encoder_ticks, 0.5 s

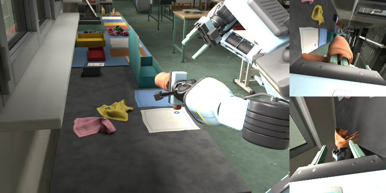R joints 139 45 -65 125 85 -85 147, 456 -111 431, 68 37 -64, -56 -30 -77, 70. L joints 138 39 -110 112 48 0 140, 539 -19 321, 36 -91 -19, 0 -21 98, 5. Torso joints 396. Base. Camera 553 1015 710, 6 -92 -40, -100 -7 2
3631,2555,1314,3471,3011,1082,3717,70,3623,2496,800,3320,2599,2053,3637,5,396,0,0,2048

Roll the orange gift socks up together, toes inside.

3632,2555,1314,3471,3011,1082,3717,70,3606,2498,809,3319,2726,2051,3746,7,396,0,0,2048
